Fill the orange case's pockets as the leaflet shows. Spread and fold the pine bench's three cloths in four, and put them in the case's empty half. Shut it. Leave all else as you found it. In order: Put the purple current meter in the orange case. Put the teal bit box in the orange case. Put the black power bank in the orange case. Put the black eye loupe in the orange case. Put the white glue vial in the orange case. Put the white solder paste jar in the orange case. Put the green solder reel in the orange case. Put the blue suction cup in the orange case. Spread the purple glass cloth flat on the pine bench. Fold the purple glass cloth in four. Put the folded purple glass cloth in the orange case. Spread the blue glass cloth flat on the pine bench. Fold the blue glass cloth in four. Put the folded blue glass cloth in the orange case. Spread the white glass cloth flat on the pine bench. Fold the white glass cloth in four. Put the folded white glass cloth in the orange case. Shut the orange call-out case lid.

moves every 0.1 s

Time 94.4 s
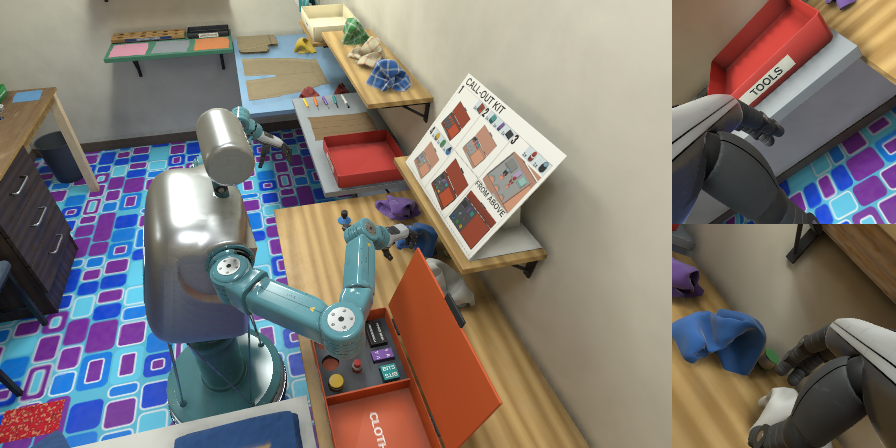C542 R549720474527595516581469550055t515512624i521582626m504582625e503686380 L440725597500600500406500466096t515512623i521394624m504394625e370730591

R540505519504511492500
R541506519503511492500
R541507518503511492500
R540507518503511493500
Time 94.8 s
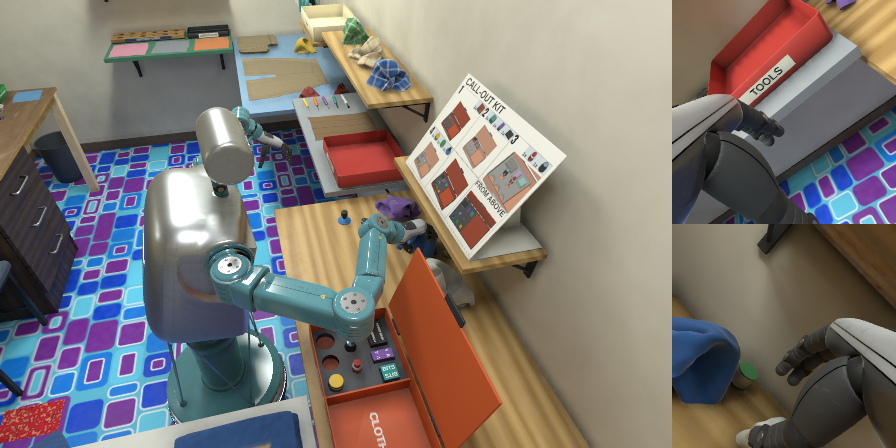C542 R565723482538591516584459536055t515512624i521582626m504582625e509689392 L440725597499600500406500466096t515512623i521394624m504394625e370730590

R538508517503510494500e510508532
R536510517501508497500e508505532
R533511515499505500500e507503531
R530512514498503503500e505503530
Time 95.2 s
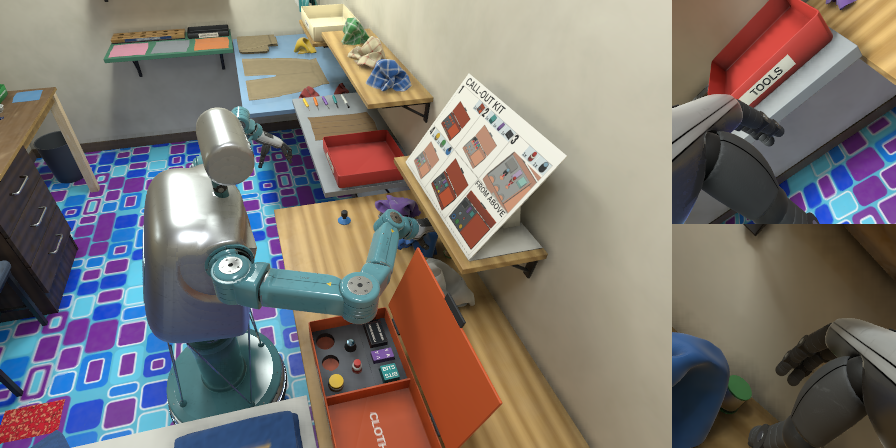C542 R579727490541590514586457527055t515512624i521582626m504582625e512692406 L440725597500600500406500466096t515512623i521394624m504394625e370730590

R529513514498502504500e504503531
R528514514498502504500e502503532
R525516512498502505500e501504534
R522517511498502506500e499504533
